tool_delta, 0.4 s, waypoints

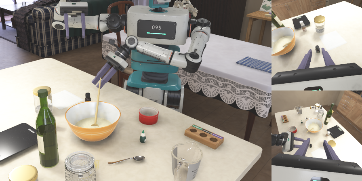R -260 417 1424, 15 70 -69, -98 -1 -22, 60. L -161 640 1380, -62 69 -37, -52 0 86, 44. Base. Camera 749, 2 44 90, 100 -4 0

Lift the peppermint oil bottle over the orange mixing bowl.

R500500500500500500500 L499504520500497500500 B500500500
